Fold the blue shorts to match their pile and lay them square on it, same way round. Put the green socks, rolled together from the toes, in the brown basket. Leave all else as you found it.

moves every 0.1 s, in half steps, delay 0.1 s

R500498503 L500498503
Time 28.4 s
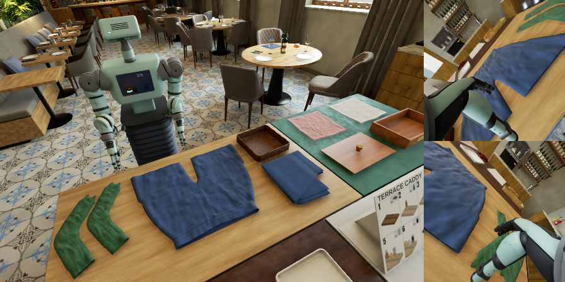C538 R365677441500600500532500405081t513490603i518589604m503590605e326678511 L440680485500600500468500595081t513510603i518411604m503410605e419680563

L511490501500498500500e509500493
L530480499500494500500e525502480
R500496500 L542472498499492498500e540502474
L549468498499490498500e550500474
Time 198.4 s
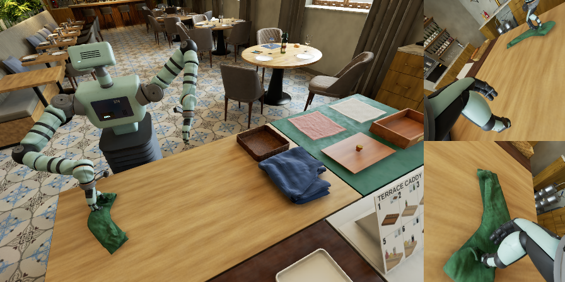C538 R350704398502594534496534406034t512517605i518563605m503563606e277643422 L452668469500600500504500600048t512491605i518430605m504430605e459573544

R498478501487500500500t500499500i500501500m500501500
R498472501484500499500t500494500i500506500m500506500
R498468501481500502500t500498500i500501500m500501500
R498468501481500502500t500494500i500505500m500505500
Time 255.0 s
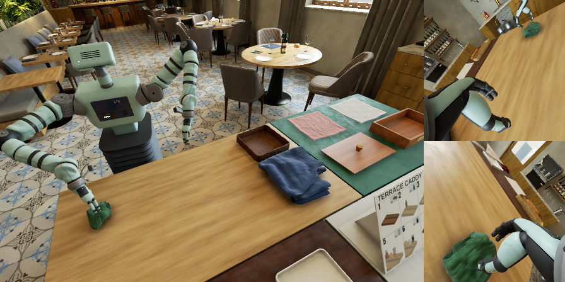C538 R353692386496600504569506428053t513507604i518572605m503571605e271621420 L452668469500600500504500600048t512491605i518430605m504430605e459573544

R491498512489502489500t500496500i500504500m500504500
R491498512487504487500t500498500i500502500m500502500
R493500511486504485500t500494500i500505500m500505500
R493502511485504487500t500498500i500502500m500502500
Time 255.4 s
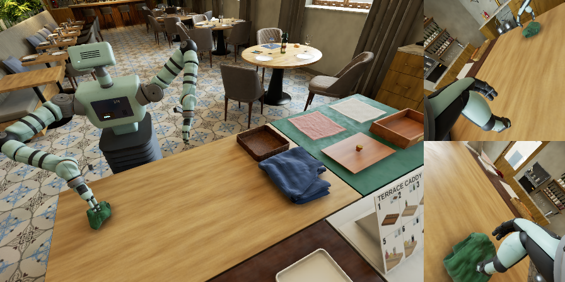C538 R352692387504600495567494426059t512504605i518575605m503575605e266625422 L452668469500600500504500600048t512491605i518430605m504430605e459573544

R493504511483504485500t500493500i500506500m501506500
R495506509483504485500t500497500i500502500m501503500
R495510509483504485500t500493500i500506500m500507500
R495512506483504485500t500498500i500503500m500503500
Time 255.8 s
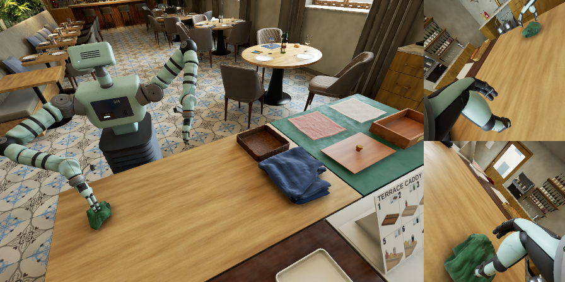C538 R351694389515597481563476426071t512497605i518581605m504581605e259635426 L452668469500600500504500600048t512491605i518430605m504430605e459573544

R496516505483504485500t500495499i500506500m500506500
R496520505485504487500t500498499i500503500m500503500
R495522504488502491500t500496499i500504499m500504500
R497524502494500495500t500498500i500501500m500501500
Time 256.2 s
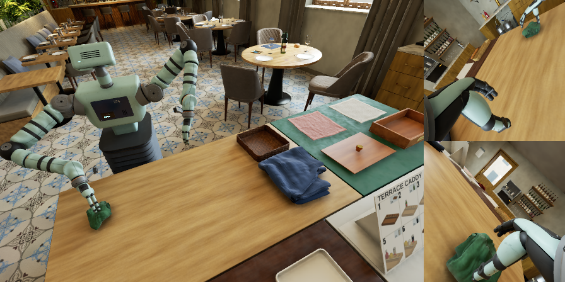C538 R351697390523593471558463428081t512493604i518587605m504586605e256644430 L452668469500600500504500600048t512491605i518430605m504430605e459573544

R498528501t501497499i500501499m500503500e505520506
R500526500i500502499m500502500e508514501
R503518498505500504500e515500493
R507508492512500509500
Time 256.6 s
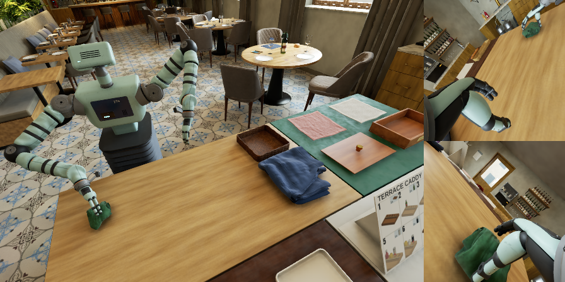C538 R351704389525591468557460429081t513489603i518588604m503589605e257649432 L452668469500600500504500600048t512491605i518430605m504430605e459573544

R508502491514500512500
R508504491514500512500
R508506491514500512500
R507504492513500510500
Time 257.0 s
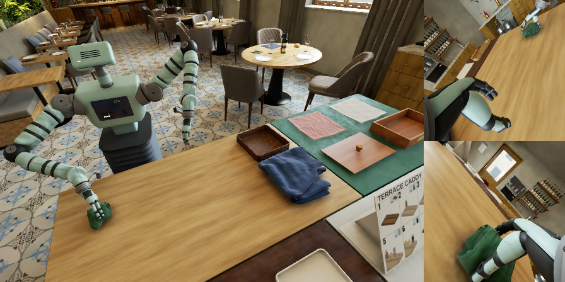C538 R353706388518596478560471425081t513489603i518589604m503590605e262644428 L452668469500600500504500600048t512491605i518430605m504430605e459573545

R502500496508500507500
hold
hold
Rt500503501i500498501m500497500
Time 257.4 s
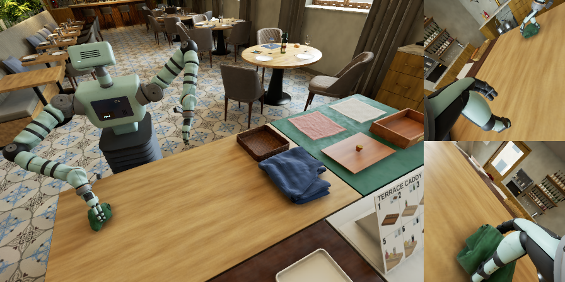C538 R353707386513598484561479424081t513489603i518589604m503590605e265641425 L452668469500600500504500600048t512491605i518430605m504430605e459573545

R498498501
Rt499505502i500495501
Ri500496501
Rt500511503i500492502m500497501
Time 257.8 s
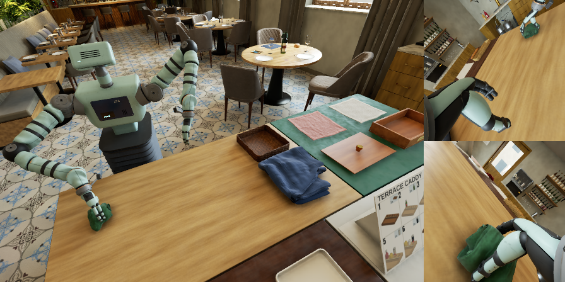C538 R353707386513598484561479424080t513493604i518584605m504587605e265641425 L452668469500600500504500600048t512491605i518430605m504430605e459573545

R498498501t500519503i499487502m500493501
Rt500520502i499487501m500492500
Rt500516501i500490501
Rt500511500i500494500m500496500
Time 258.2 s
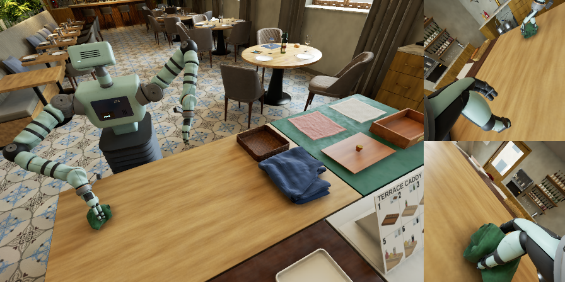C538 R353707386513598484561479424053t513511607i517572607m504580606e265641425 L452668469500600500504500600048t512491605i518430605m504430605e459573545

Rt501507498i500495499m500496499
R500498503i500496499m500497500
Rt501504498i500496499m500497500
R498498501t501517494i500480496m500480498
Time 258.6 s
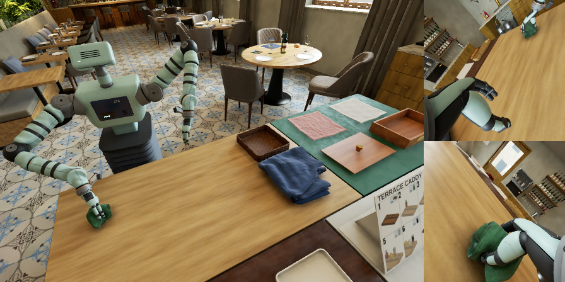C538 R354707386513598484561479424040t513518606i517567607m504575605e265642425 L452668469500600500504500600048t512491605i518430605m504430605e459573545

Rt500514495i500483496m500482498
Rt500504498i500493498m500491499
R498498501t499487502i500510501m500507501
Rt499479502i500517501m500513501
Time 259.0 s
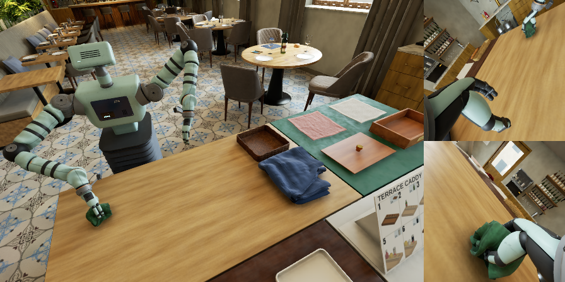C538 R353707386513598484561479424021t513525603i517557604m504561604e265642425 L452668469500600500504500600048t512491605i518430605m504430605e459573545

Rt499480501i500516501m500512501
Rt500487500m500507500
Rt500495500i500503500m500502500
Rt500499500
